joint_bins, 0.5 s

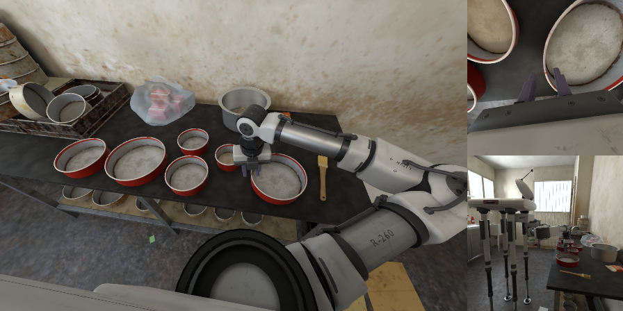R joints 66 98 -85 135 98 -92 59, 579 -5 844, 0 -7 -100, 16 -99 7, 34. Torso joints 539. Base. Head 8 50. Camera 246 11 1326, 64 9 -77, 14 -99 0

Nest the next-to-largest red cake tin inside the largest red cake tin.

128 124 119 129 118 131 128 78 128 128 128 128 128 128
